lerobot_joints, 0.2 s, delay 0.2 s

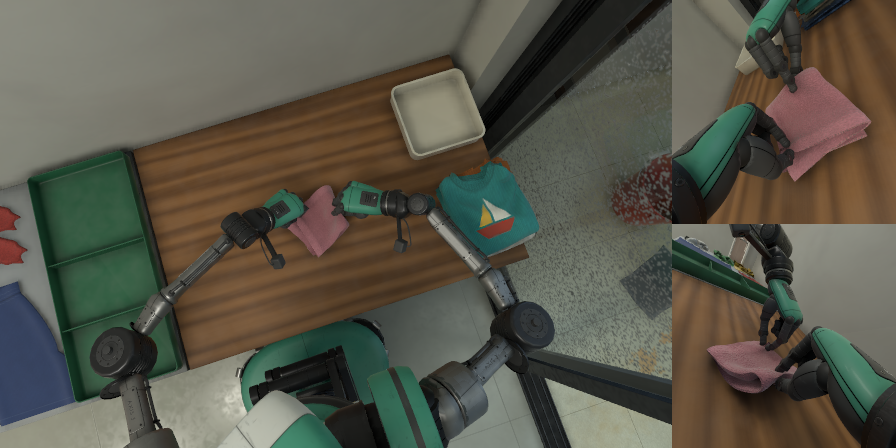R joints 32 69 -35 99 133 -45 -68, 503 -229 57, 13 47 -87, 50 73 47, 0, tips 9 34 125, 18 52 126, 6 45 63, -10 43 56, -22 42 51. L joints 80 16 -83 80 76 -46 -8, 530 -128 32, 2 -8 -100, -35 93 -8, 0, tips 16 -38 122, 16 -56 123, 6 -44 66, -9 -40 59, -21 -40 54. Torso joints 203. Base. Camera 301 -155 1164, 16 -5 -99, -32 -95 0
{"right_j1.pos": 31.5, "right_j2.pos": 69.4, "right_j3.pos": -35.1, "right_j4.pos": 98.5, "right_j5.pos": 132.5, "right_j6.pos": -44.5, "right_j7.pos": -67.6, "right_grip.pos": 0, "right_thumb_x.pos": 9.2, "right_thumb_y.pos": 34.2, "right_thumb_z.pos": 125.0, "right_index_x.pos": 17.7, "right_index_y.pos": 51.9, "right_index_z.pos": 125.8, "right_middle_x.pos": 6.4, "right_middle_y.pos": 45.1, "right_middle_z.pos": 62.5, "right_ring_x.pos": -10.1, "right_ring_y.pos": 42.7, "right_ring_z.pos": 56.0, "right_little_x.pos": -21.8, "right_little_y.pos": 41.7, "right_little_z.pos": 50.8, "left_j1.pos": 79.7, "left_j2.pos": 15.7, "left_j3.pos": -83.1, "left_j4.pos": 80.2, "left_j5.pos": 76.1, "left_j6.pos": -46.4, "left_j7.pos": -7.6, "left_grip.pos": 0, "left_thumb_x.pos": 15.8, "left_thumb_y.pos": -38.4, "left_thumb_z.pos": 122.1, "left_index_x.pos": 16.4, "left_index_y.pos": -56.4, "left_index_z.pos": 122.8, "left_middle_x.pos": 6.4, "left_middle_y.pos": -43.5, "left_middle_z.pos": 66.5, "left_ring_x.pos": -9.3, "left_ring_y.pos": -40.0, "left_ring_z.pos": 58.9, "left_little_x.pos": -21.0, "left_little_y.pos": -39.6, "left_little_z.pos": 53.6, "t1.pos": 203.2, "forward.pos": 0.0, "left.pos": 0.0, "turn_left.pos": 0.0}

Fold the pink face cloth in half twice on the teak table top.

{"right_j1.pos": 31.5, "right_j2.pos": 69.4, "right_j3.pos": -35.1, "right_j4.pos": 98.6, "right_j5.pos": 132.5, "right_j6.pos": -44.6, "right_j7.pos": -67.6, "right_grip.pos": 0, "right_thumb_x.pos": 15.9, "right_thumb_y.pos": 49.2, "right_thumb_z.pos": 121.3, "right_index_x.pos": 18.6, "right_index_y.pos": 39.3, "right_index_z.pos": 121.3, "right_middle_x.pos": 6.4, "right_middle_y.pos": 45.2, "right_middle_z.pos": 62.4, "right_ring_x.pos": -10.5, "right_ring_y.pos": 42.1, "right_ring_z.pos": 56.6, "right_little_x.pos": -21.1, "right_little_y.pos": 40.9, "right_little_z.pos": 51.4, "left_j1.pos": 78.8, "left_j2.pos": 15.6, "left_j3.pos": -82.5, "left_j4.pos": 80.0, "left_j5.pos": 76.2, "left_j6.pos": -44.4, "left_j7.pos": -8.7, "left_grip.pos": 0, "left_thumb_x.pos": 15.8, "left_thumb_y.pos": -43.4, "left_thumb_z.pos": 121.2, "left_index_x.pos": 16.5, "left_index_y.pos": -52.7, "left_index_z.pos": 122.0, "left_middle_x.pos": 6.4, "left_middle_y.pos": -44.5, "left_middle_z.pos": 62.6, "left_ring_x.pos": -10.4, "left_ring_y.pos": -41.1, "left_ring_z.pos": 56.9, "left_little_x.pos": -21.4, "left_little_y.pos": -41.4, "left_little_z.pos": 51.4, "t1.pos": 203.3, "forward.pos": 0.0, "left.pos": 0.2, "turn_left.pos": 0.0}
